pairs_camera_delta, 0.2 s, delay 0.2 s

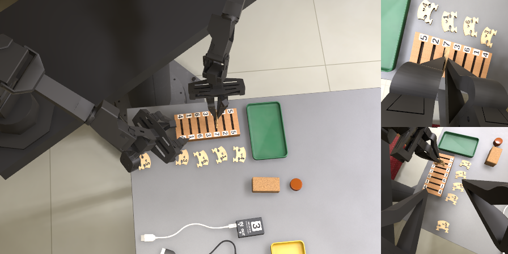R -32 14 1611, 56 -6 83, 60 72 -36, 58. L 72 -34 1740, 1 72 69, -99 9 -8, 2. Camera 1688, 1 -34 -94

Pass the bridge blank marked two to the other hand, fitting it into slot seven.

R: rotation rx=+0.0 ry=+0.1 rz=+0.0 grip=-1 | L: position x=-1 y=+7 z=+9 rotation rx=+1.0 ry=-0.3 rz=+0.4 grip=-2
